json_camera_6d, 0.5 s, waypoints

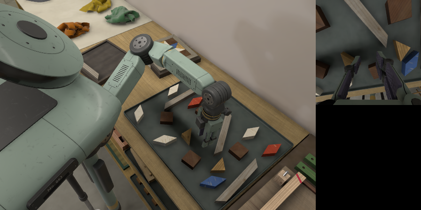R 181 126 942, -1 65 76, 40 70 -59, 40. Base. Camera 882, -1 -65 -76
{"arm": {"position": [0.181, 0.126, 0.942], "rotation": [0.916, -0.300, 0.266, 0.401, 0.699, -0.593], "gripper": 0.040}, "base": [0.000, 0.000, 0.000]}

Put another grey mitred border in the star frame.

{"arm": {"position": [0.313, 0.236, 0.865], "rotation": [0.749, -0.503, 0.432, 0.663, 0.566, -0.490], "gripper": 0.040}, "base": [0.000, 0.000, 0.000]}
